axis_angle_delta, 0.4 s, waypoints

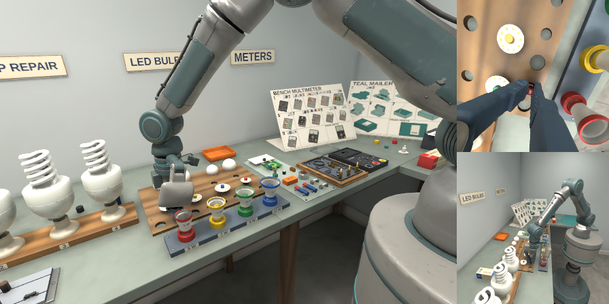R 463 401 20, 0 0 -100, -100 1 0, 10. Base. Camera -42 502 385, 82 -43 -37, -48 -87 -6

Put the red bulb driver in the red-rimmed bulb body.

position: -1.8 0.1 5.6; gripper: 0.8
base: 0.0 0.0 0.0
